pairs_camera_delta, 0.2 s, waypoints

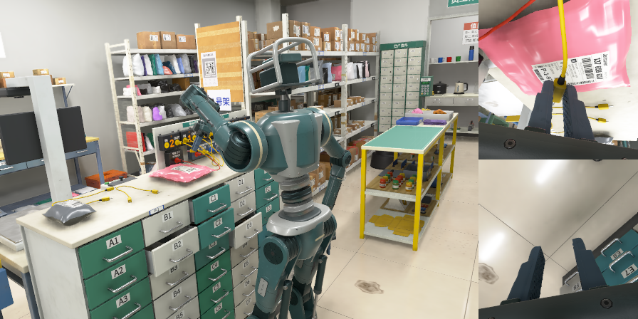R 439 482 1825, 7 97 24, -94 14 -29, 34. L -212 -53 1683, -40 92 2, 38 18 -91, 13. Base. Camera 1515, -6 -97 -24

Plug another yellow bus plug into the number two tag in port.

R: position x=+0 y=+0 z=+0 | L: position x=-23 y=-7 z=+8 rotation rx=+1.7 ry=+16.7 rz=+2.8 grip=-13
